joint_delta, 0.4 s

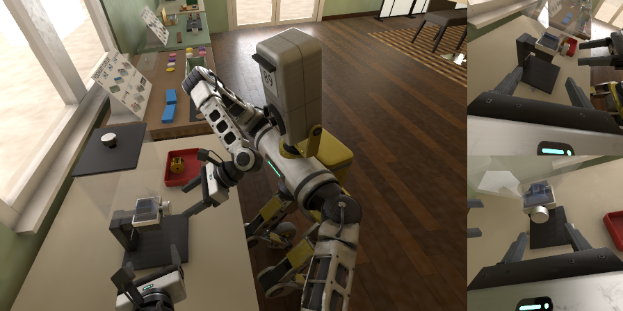R joints 138 3 -99 115 -97 95 120, 394 14 172, 82 -19 -54, -23 -97 0, 75. L joints 79 44 -46 76 -53 86 -51, 505 148 187, -1 -90 -43, -100 1 0, 86. Torso joints 224. Base. Camera 399 444 700, -25 -69 -68, -92 39 -7

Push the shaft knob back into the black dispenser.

R517520541546535512510500 B500500500
